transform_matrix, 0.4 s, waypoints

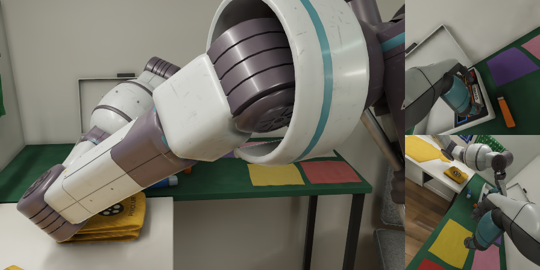R 520 -157 165, 0 0 -100, 38 93 0, 57, tips 21 19 153, 30 96 154, 6 96 155. L 742 90 84, 0 2 -100, -96 29 0, 47, tips 21 -17 153, 30 -108 155, 6 -61 153. Base. Camera -345 500 519, 84 -41 -35, -44 -90 -1
right matrix: -0.925 0.379 -0.001 0.520 0.379 0.925 0.001 -0.157 0.001 0.001 -1.000 0.165; gripper: 0.057; thumb: 0.021 0.019 0.153; index: 0.030 0.096 0.154; middle: 0.006 0.096 0.155
left matrix: -0.294 -0.956 0.003 0.742 -0.956 0.294 0.018 0.090 -0.018 0.003 -1.000 0.084; gripper: 0.047; thumb: 0.021 -0.017 0.153; index: 0.030 -0.108 0.155; middle: 0.006 -0.061 0.153
base: 0.000 0.000 0.000

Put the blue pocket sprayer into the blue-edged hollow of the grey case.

left matrix: -0.294 -0.956 0.001 0.743 -0.956 0.294 0.018 0.089 -0.018 0.004 -1.000 0.098; gripper: 0.045; thumb: 0.021 -0.019 0.153; middle: 0.006 -0.062 0.153
